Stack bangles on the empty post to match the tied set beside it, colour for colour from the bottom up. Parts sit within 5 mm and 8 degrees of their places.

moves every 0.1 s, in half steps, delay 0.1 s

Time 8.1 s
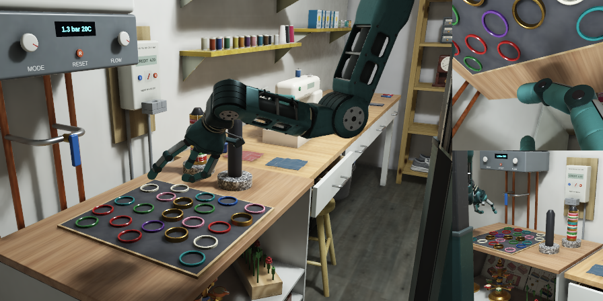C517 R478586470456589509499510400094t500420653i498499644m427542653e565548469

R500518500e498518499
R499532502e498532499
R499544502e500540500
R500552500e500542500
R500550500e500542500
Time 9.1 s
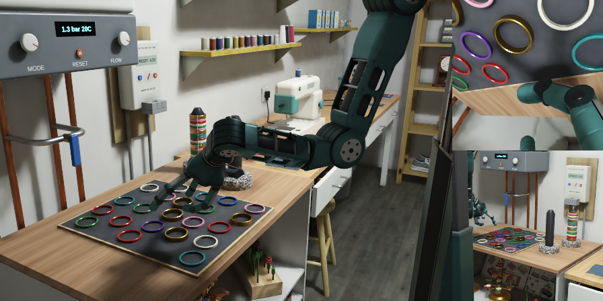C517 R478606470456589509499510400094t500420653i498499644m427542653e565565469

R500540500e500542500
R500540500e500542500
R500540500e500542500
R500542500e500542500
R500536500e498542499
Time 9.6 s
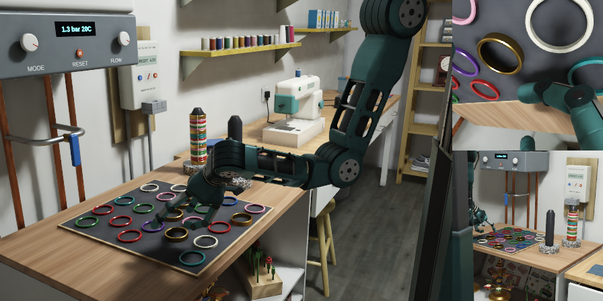C517 R478617470456589509499510400094t500420653i498499644m427542653e565577469

R500526500e498538499
hold
hold
hold
hold
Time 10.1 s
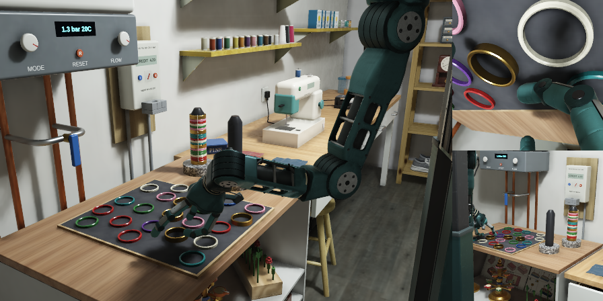C517 R478621470456589509499510400094t500420653i498499644m427542653e565584468

hold
R488504500501500503500
R474506501500500504500
R467516501500500504500
R469526500500500504500
R481530500
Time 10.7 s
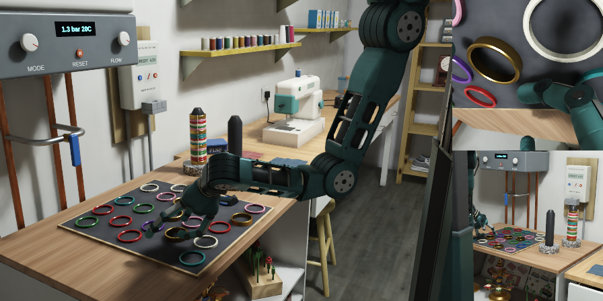C517 R474623470454588509499510400094t500420653i498499644m427542653e562583468

R493524500
R498514499
R500504500
hold
hold
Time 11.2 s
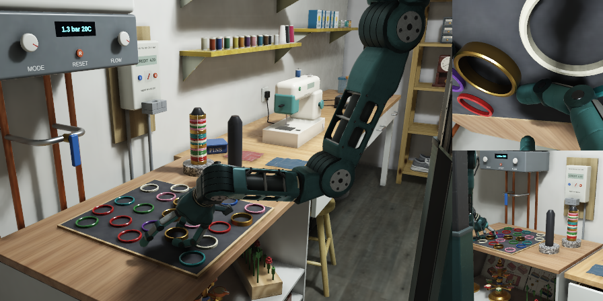C517 R471628470453588509498509400095t500419653i498499644m427542653e561582468

Rt500511500
hold
Rt500511500i500500501
Rt500513499
Rt500516499
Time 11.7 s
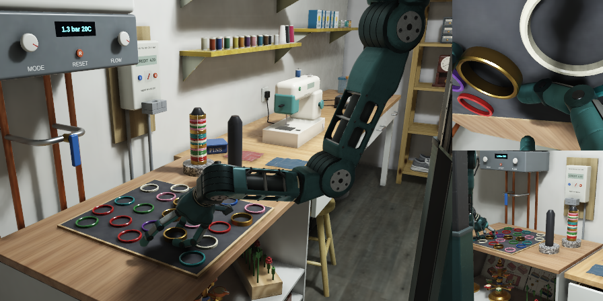C517 R471628470453588509498509400089t500427652i498499645m427542653e561582468

Rt500518499i499499499
Rt500521501i497498497
Rt500521503i495497495
Rt500516504i493496493
hold
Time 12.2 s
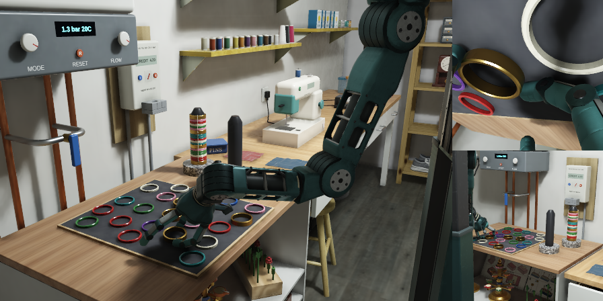C517 R471628470452588509498509400086t500430651i500500646m427542653e561582468

hold
hold
Rt500494500i498499499
Ri496498498
Rt500494500i495497498
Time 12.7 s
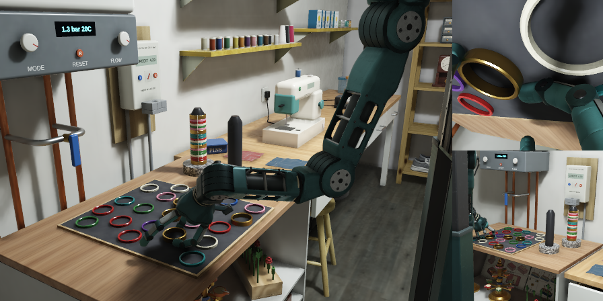C517 R471628470453588509498509400089t500427653i499499644m427542653e561582468

Rt500493500i495497499
Rt500493499i499500500
Ri502501501
Ri503502501
Rt500501500
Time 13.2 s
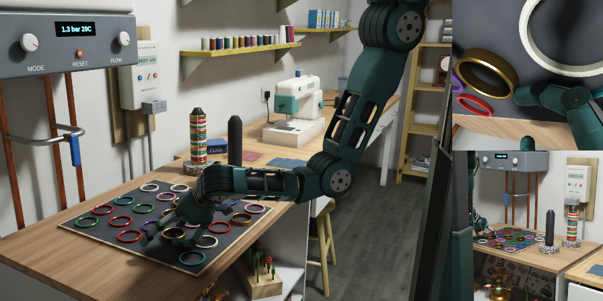C517 R471628470453588509498509400098t500418652i495497643m427542653e561582468

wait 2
R496498500
R492498498501500503500
R490498497
R492500498
R496500500
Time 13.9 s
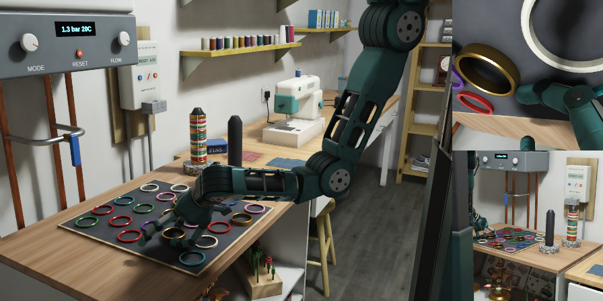C517 R470628470452587509498510400095t500419652i497499644m427542653e560582467

hold
hold
Rt500514501
hold
Rt500513500
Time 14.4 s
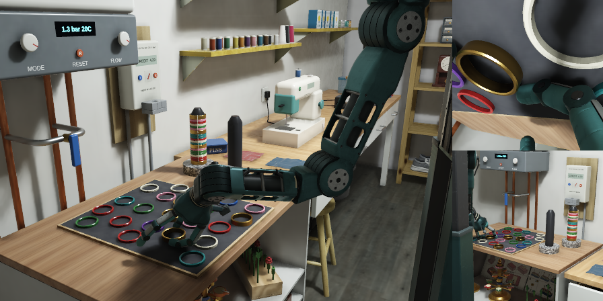C517 R469628470452587509498510400092t500424652i498499644m427542653e559582467

Rt500516500
Rt500520500
Rt500525500i499499498
Rt500527501i497498497
Rt500523502i494496495
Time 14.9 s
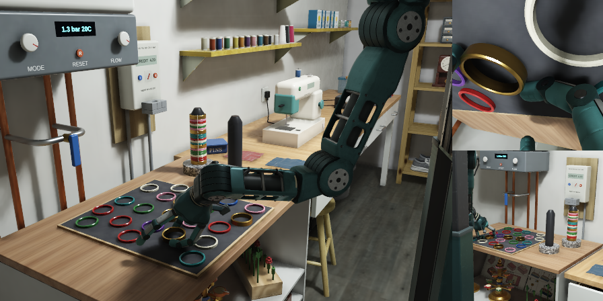C517 R469627470451587509498510400088t500429651i501501646m427542653e559582467

Rt500519503i490494493
hold
hold
R500498500
R502490501
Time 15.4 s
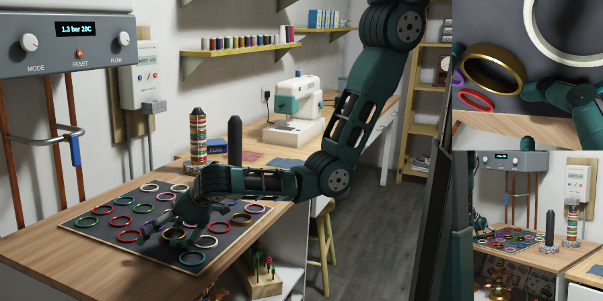C517 R469628469451587509498510400088t500429651i501500646m427542653e559582467

R502472504
R504454509
R513436529497498501500
R524426549495496504500
R533426569495496504500
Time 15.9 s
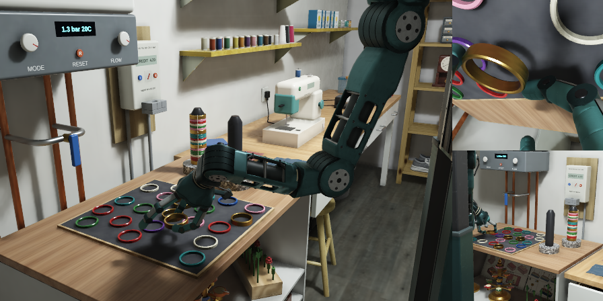C517 R471616474451587508499508400088t500430652i502501647m427542653e560582468

R540434578495496504500
R541442583496496502500
R540444585499496502500
R540446585502496501500
R539448586500496500500
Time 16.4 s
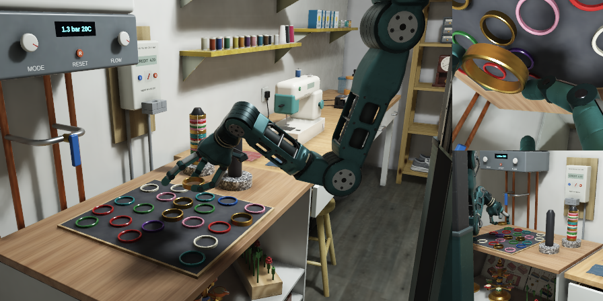C517 R482599495448586502503505400088t500430652i502501647m427542653e568585476

R539448586500496500500
R539446586
R537446585503498499500
R537446585501496498500
R537446585500496500500
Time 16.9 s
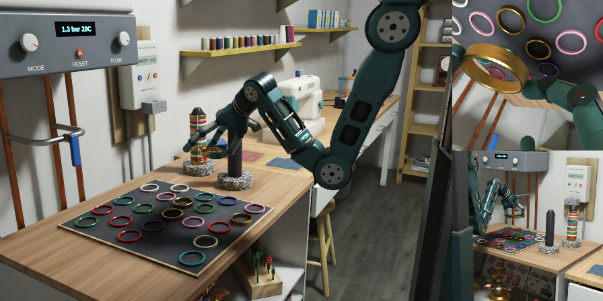C517 R492585518448586501507505400088t500430652i502501647m427542653e567585484

R538448588
R540450589500498500500
R540452589
R540456592503498499500
R540462592503498499500
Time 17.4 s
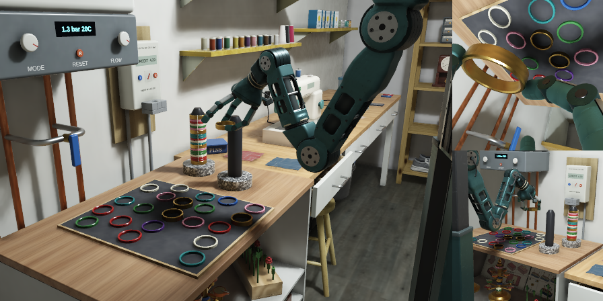C517 R503571542448586499509505401088t500430652i502501647m427542653e561580500

R541472590500498500500
R541484587500498500500
R533502569
R523516544
R509516520
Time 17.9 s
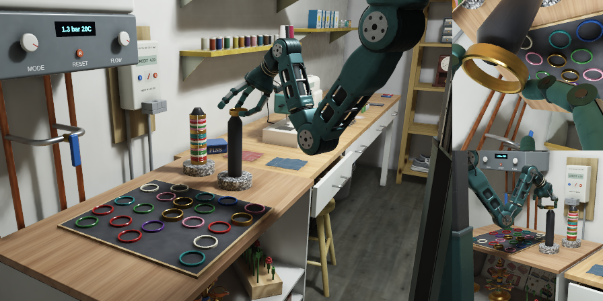C517 R513567564449586498512505401088t500430652i502501647m427542653e564574516

hold
hold
hold
R492498502498498503500
R483498501494498506500
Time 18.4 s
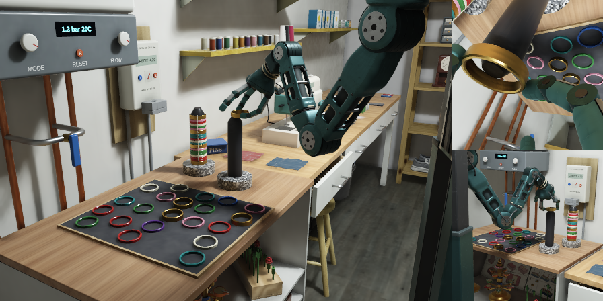C517 R514569565448586499511505401088t500430652i502501647m427542653e565575516

R483506501494500506500
R484516500497500505500
R491526499
R497534501
R500546500500500500500
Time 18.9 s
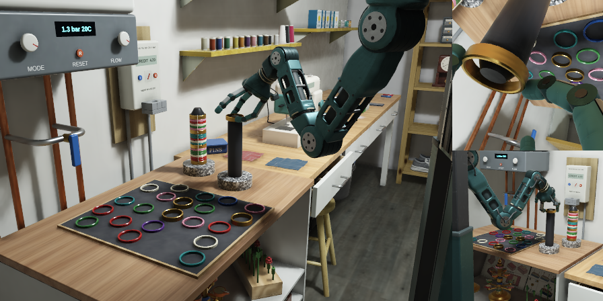C517 R510573565445583495512502401088t500430652i502501647m427542653e566575515

R500558500
R500572500
R500584500
R501590498
R501590498
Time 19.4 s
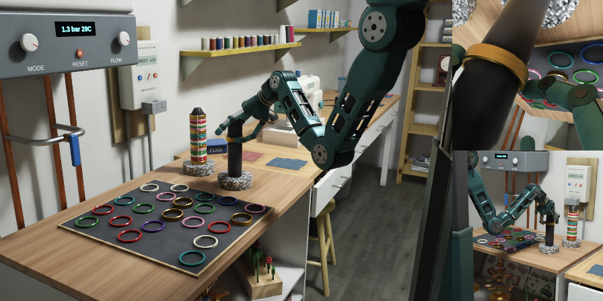C517 R510589565445584495512502401088t500430652i502501647m427542653e572581506

R500590500
R500588500
R500578500
R500566500
R501548498
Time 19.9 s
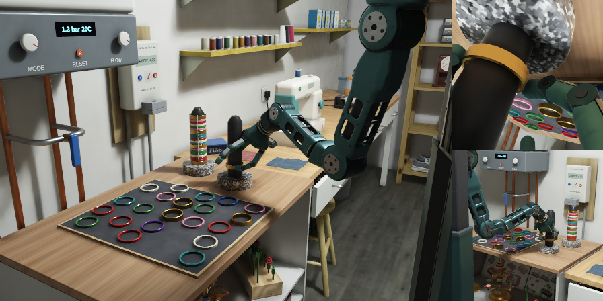C517 R510615565445583495512502401088t500430652i502501647m427542653e577585498

R500530500
R500514500
hold
hold
Rt500493500i495497496
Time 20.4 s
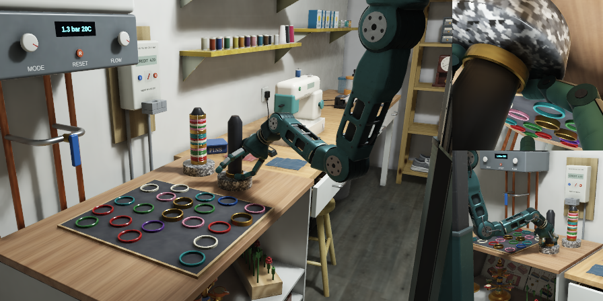C517 R510620565445583495512502401088t500430652i502501647m427542653e578585496

Ri491495493
Rt500492499i488493490
Rt500492499i488493490
Rt500493499i490494491
R500498504t500494499i493496494
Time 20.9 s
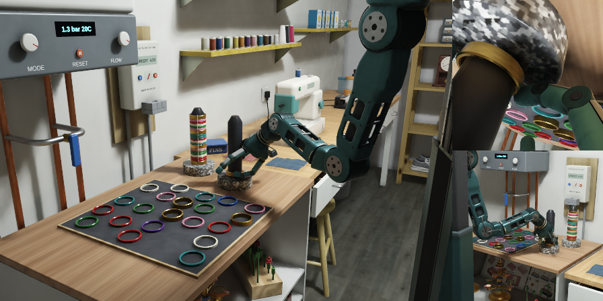C517 R510620565445584495512502401098t500419651i494497641m427542653e578585496

Ri498499499
Rt500499500i505503505
Ri512507510
Ri513507509
Ri513508509
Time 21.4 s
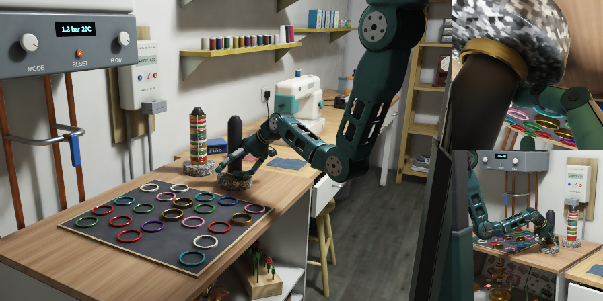C517 R510620565445583495512502401100t500415651i495497642m427542653e578585496

Ri513508508
R503504502i508505505
R515498502t500502501i497498498
R532494498501500498500i492495495
R543490484502502497500
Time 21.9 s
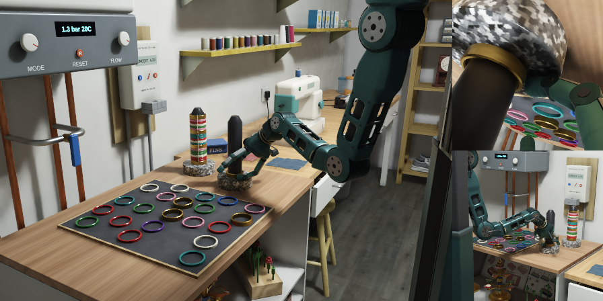C517 R512620565445584495512502401099t500416651i504503648m427542653e579585496

R545488464504504493500t500502500
R533492433506506490500t500502500i498499498
R515494409507508488500t500502501
R499498397507508488500
R490500396506506490500
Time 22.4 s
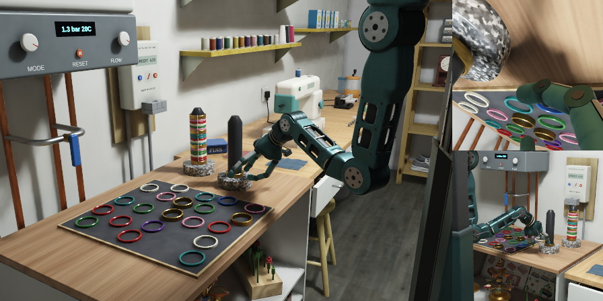C517 R520618550452588503507507400095t500419652i497499644m427542653e586588482

R485502397504504493500
R484502399
R481502400498502499500
R479502399
R479500399499496502500
